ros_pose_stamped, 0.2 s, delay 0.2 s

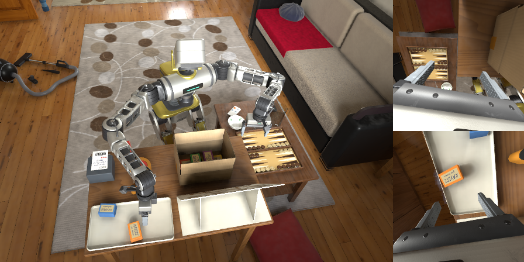R 536 -464 135, 9 -15 -98, -91 38 -14, 88. L 434 178 176, 0 0 -100, -51 -86 0, 109. Base. Camera 1025 -552 1215, -54 35 -76, 50 86 4
right_pose: {position: {x: 0.5360, y: -0.4638, z: 0.1348}, orientation: {x: 0.548, y: -0.832, z: 0.088, w: 0.003}}
right_gripper: {position: 0.0884}
left_pose: {position: {x: 0.4343, y: 0.1780, z: 0.1760}, orientation: {x: 0.964, y: -0.265, z: 0.001, w: 0.001}}
left_gripper: {position: 0.1089}
base: {forward: 0.0000, left: 0.0000, turn_left: 0.000}

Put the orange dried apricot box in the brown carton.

right_pose: {position: {x: 0.5464, y: -0.5134, z: 0.1002}, orientation: {x: 0.630, y: -0.770, z: 0.067, w: 0.078}}
left_pose: {position: {x: 0.4343, y: 0.1781, z: 0.1760}, orientation: {x: 0.964, y: -0.266, z: 0.001, w: 0.001}}
base: {forward: 0.0000, left: 0.0001, turn_left: 0.000}
